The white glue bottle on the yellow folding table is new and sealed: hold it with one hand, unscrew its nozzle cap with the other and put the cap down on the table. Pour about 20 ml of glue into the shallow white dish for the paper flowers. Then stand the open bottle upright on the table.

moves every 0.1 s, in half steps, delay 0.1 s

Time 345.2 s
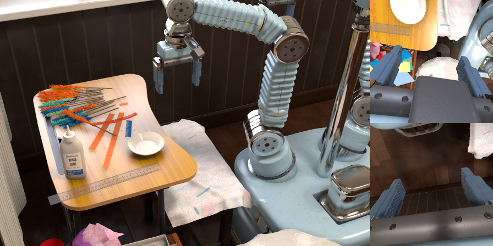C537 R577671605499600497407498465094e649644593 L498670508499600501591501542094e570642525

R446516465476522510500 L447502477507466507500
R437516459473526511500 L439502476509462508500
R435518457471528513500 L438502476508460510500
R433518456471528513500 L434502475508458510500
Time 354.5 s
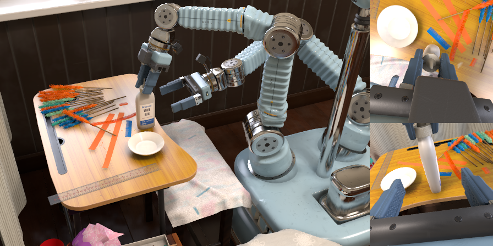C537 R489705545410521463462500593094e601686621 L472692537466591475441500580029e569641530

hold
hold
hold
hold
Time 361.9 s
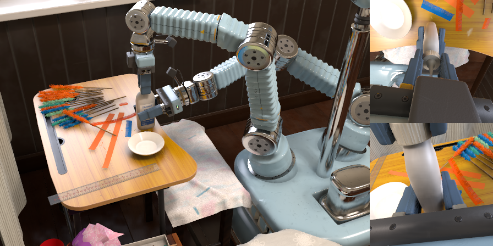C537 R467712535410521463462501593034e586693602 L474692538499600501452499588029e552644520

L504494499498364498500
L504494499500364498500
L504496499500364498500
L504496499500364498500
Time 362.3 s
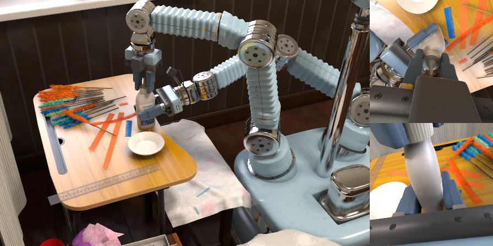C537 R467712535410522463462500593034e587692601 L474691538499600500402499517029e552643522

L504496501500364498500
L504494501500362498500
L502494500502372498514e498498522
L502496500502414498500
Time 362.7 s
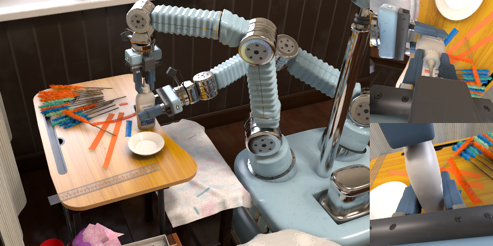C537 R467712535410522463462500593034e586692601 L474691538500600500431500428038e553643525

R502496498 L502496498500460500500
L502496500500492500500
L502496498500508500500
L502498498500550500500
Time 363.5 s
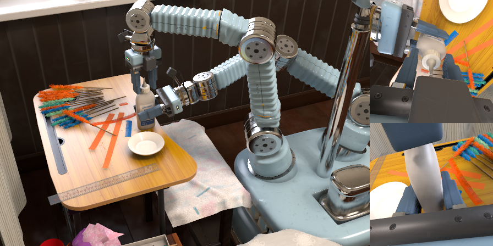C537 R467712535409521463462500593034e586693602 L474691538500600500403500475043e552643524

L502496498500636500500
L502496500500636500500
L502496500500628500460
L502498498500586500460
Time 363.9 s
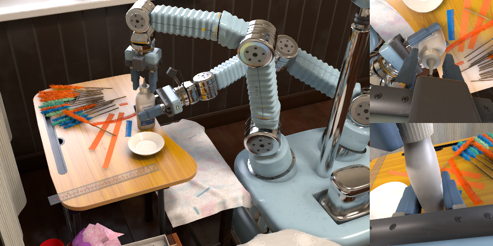C537 R467712535409521463462500593034e586693602 L474691538500600500413500549043e552643521

L502498498500540500460
L502498498500508500470
L502496500500492500500
L502496500500450500500
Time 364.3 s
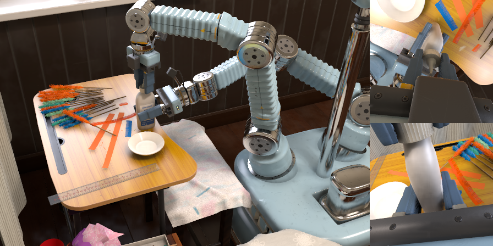C537 R467712535409521463462500593034e586693601 L474691538500600500430500571029e552644520

L502496500500404500500
L502496498500372500500
L502496498500366500500
L502496498500364500500
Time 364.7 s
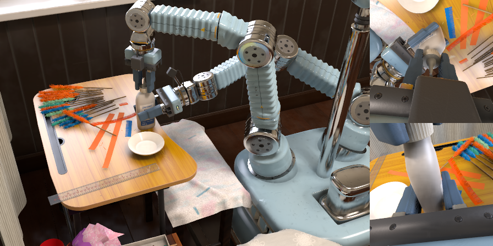C537 R467712535410521463462500593034e586693601 L474691538500600500402500518029e552643522

L502496498500364500500
L502496498500366500500e502498521
L502492498500372500500
L502474500500412502500
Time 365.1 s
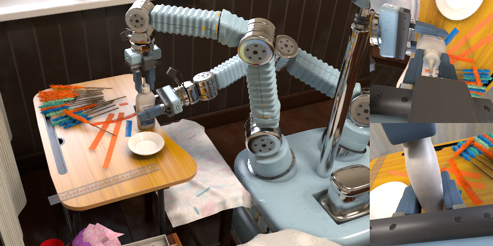C537 R467712535409521463462500593034e586693601 L474691538501600500424500435029e552643526

L502456500500460502500
L502462500
L502480498
hold
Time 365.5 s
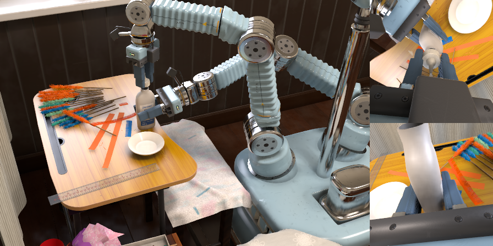C537 R467712535409521463462500593034e586693601 L474685538500600500445500416029e552643526

hold
L494496489500504500500
L482494476500506500500
L460492455500510500500
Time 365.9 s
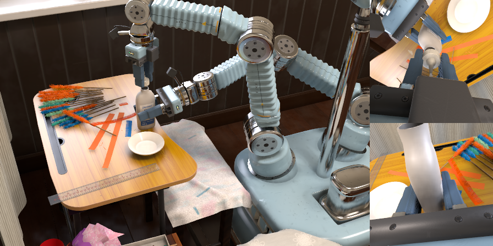C537 R467712535409521463462500593034e586693601 L472685536500600500443500418029e550643526

L441490437500514502500
L426494420499520504500
L422500411497522507500
L416508406494522511500
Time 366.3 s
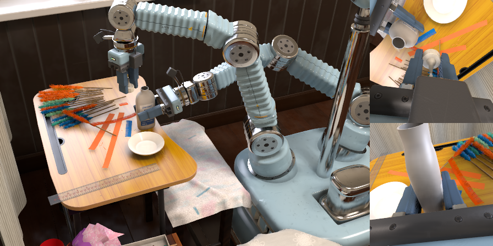C537 R467712535409521463462500593034e586693602 L457685521498600499433498426029e538647524

L414516406493522513500
L416526410493524513500
L421536413496524511500
L429556423497522507500
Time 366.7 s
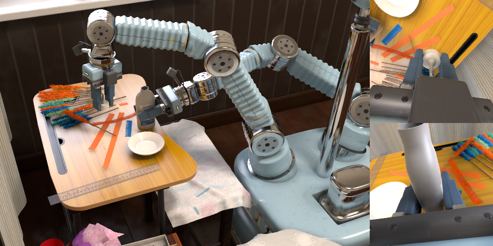C537 R467712535409521463462500593034e586693602 L442691504491600497423491437029e524653522

L443578436498518502500
L462598456501516496500
R502494500 L477608471502512490500
R502484500 L489606482502510488500
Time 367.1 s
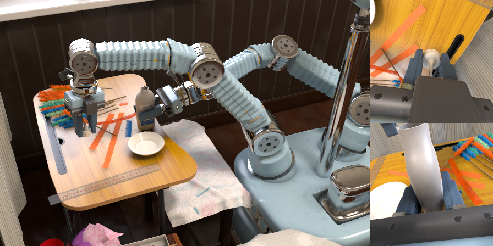C537 R467712535409521463462500593034e586693602 L435707496493600498417493444029e515660518

R500472498502500500500 L494600489503508486500
R496460491509496506500 L497574493504506491500e478524486
R489454486518492510500 L499550496
R482464478526488515500 L502530498
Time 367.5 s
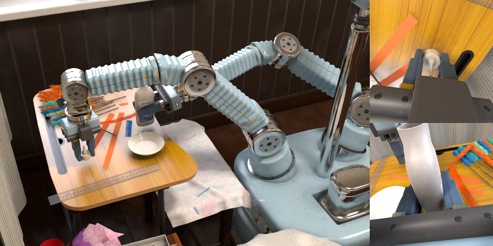C537 R465705533410521462459492591034e588687597 L433724494500600500415500448029e511664516

R478476475531486518500 L502520500
R476490475533486519500 L502510500
R476492475535486519500 L502502500500500500526
R478492475535486519500 L502498498
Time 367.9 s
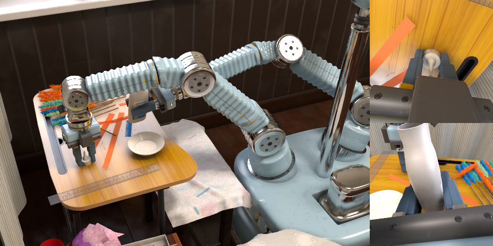C537 R461703529411519458454471584034e586684586 L433726495500600500415500448035e511664516

R480492476535484519500
R486494477533484521500
R490498478533484521500 L502494500
R493500482531484520500 L502486500
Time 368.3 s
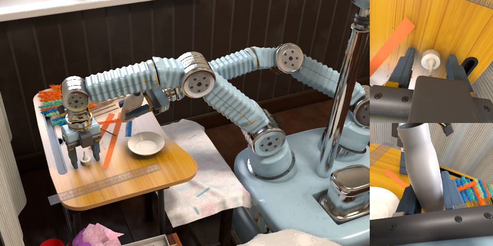C537 R457703525414517452451444567034e584687578 L433726495500600500415500448055e511664516

R496502481533484521500 L502472500
R499502484530484522500 L502448498
R501504486532486523500 L501424494500500502500
R502504492532486523500 L498406481496500509500
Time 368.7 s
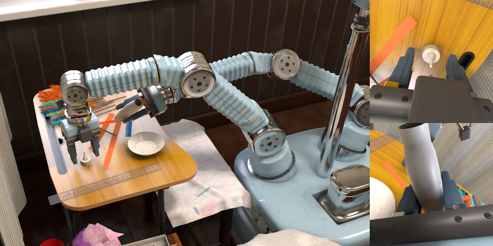C537 R456704522416516447454428551034e582691576 L433718494500600500415500448055e511664516

R502506492533488521500 L492398468493500517500
R503506496531492520500 L490404457491500523500
R502504498529494520500 L488418455491500525500
R502502500522496514500 L491440462492500521500
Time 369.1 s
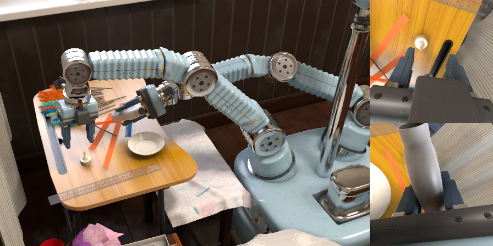C537 R456706521418516446463412530034e581693577 L431699487485599494416484448055e513663515

R502502500515498509500 L495460475495500513500
R502498500507500503500 L498480487
L501490494499500504500
hold
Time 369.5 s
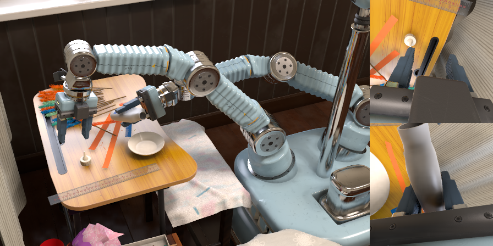C537 R456706521417517446465410526034e581693577 L430696484481598493417480448055e513662515

hold
hold
R502498500507500505500
R502498500516498511500
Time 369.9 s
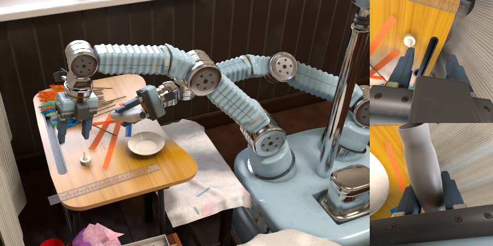C537 R456706521417517446466409525034e581693577 L430696484480598493417479448055e514662515

R502498502525498517500
R499498504531498520500
R501496504535498521500
R502494502537498521500
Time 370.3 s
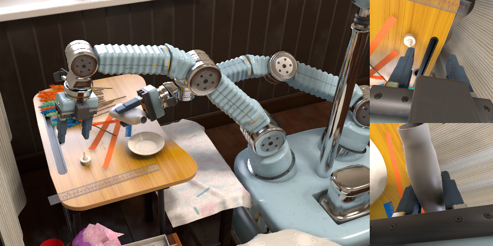C537 R455707522416517449479402503034e581694577 L430696484480598493417479448055e514662515

R504490499534500523500
R505490497534500523500
R505486497534500525500
R505482497531500527500
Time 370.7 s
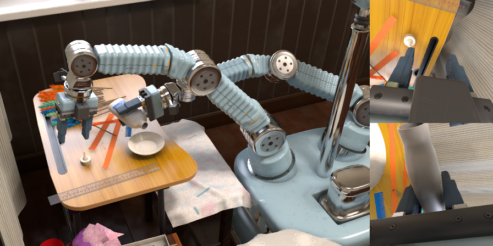C537 R455705522414515452492402484034e581693578 L430696484480598493417479448055e514662515

R507484495526500523500
R507488497519500518500
R505492497512500511500
hold
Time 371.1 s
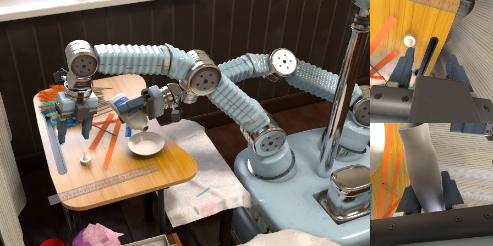C537 R456703521412511454504405469034e581693581 L430696484480598493417479448055e514662515

R502494498502500502500
hold
hold
hold
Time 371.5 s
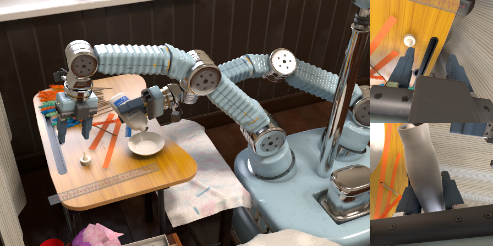C537 R456703521412511454505405469034e581694581 L430696484480598493417479448055e514662515

hold
R502496498502500502500
hold
hold
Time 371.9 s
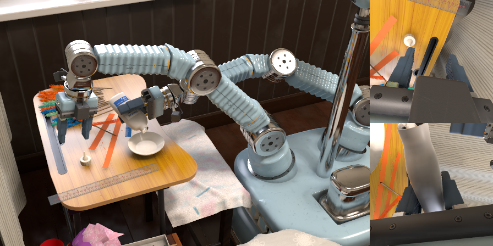C537 R456703521412510454506405468034e581694581 L430696484480598493417479448055e514662515

hold
hold
hold
R504496501502500500500
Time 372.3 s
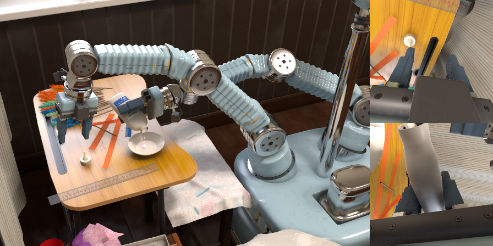C537 R456703521412510454506405468034e581694581 L430696484480598493417479448055e514662515

hold
hold
R502496498
R502496498500500502500
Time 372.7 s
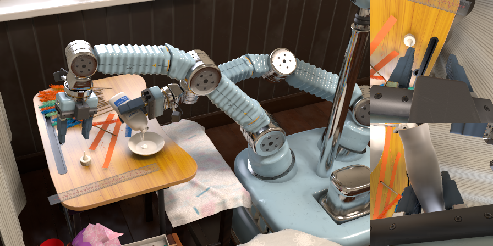C537 R456703521412511454506406468034e581693581 L430696484480598493417479448055e514662515

R502496498502500502500
hold
hold
hold
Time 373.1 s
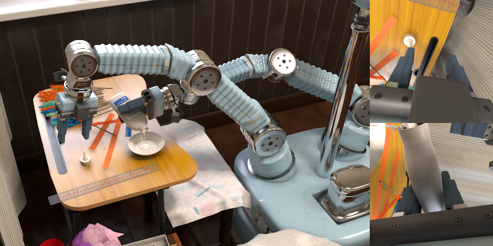C537 R456703521412510454507406467034e581694581 L430696484480598493417479448055e514662515

hold
hold
R502496498502500502500
hold
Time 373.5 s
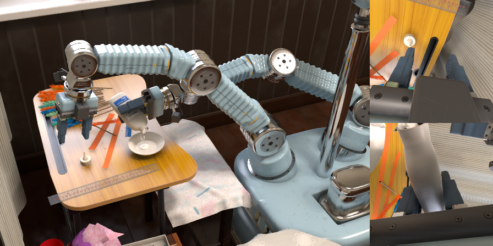C537 R456703521412510454507406466034e581694581 L430696484480598493417479448055e514662515

R504496499
hold
hold
hold
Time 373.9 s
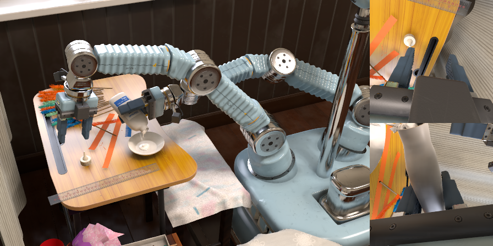C537 R456703521412510454507406466034e581694581 L430696484480598493417479448055e514662515

hold
R502494498502500502500
hold
hold
